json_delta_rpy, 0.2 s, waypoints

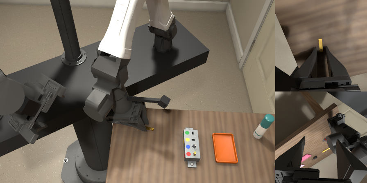R 243 -145 186, 16 56 -81, -39 79 47, 75. L 303 79 15, 21 19 -96, 71 -71 1, 22. Camera 652 -153 708, -53 31 -79, 50 86 0

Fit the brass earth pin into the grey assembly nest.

{"right": {"position": {"x": -0.1, "y": 0.0, "z": 0.0}}, "left": {"position": {"x": -1.7, "y": 0.7, "z": 2.6}, "rotation": {"roll": 3.6, "pitch": -2.9, "yaw": 0.1}}}
